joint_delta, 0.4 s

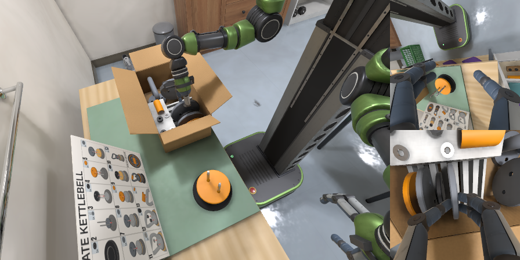R joints 5 -5 100 34 -97 88, 427 -204 166, 0 -11 -99, 0 -99 11, 5, tips 0 -12 144, 12 11 146, -12 11 146. L joints 46 -14 125 -6 -97 -157, 265 390 264, -15 -40 -90, 30 85 -43, 70, tips 0 44 145, 12 -43 147, -12 -43 147. Torso joints 780. Base. Camera 575 333 776, -18 -52 -83, -92 40 -5

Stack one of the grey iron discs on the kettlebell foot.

R524503561507435517495t500529482i500477488m500476488 L501499499500501500501t500500500i500500500m500500500 B500500500
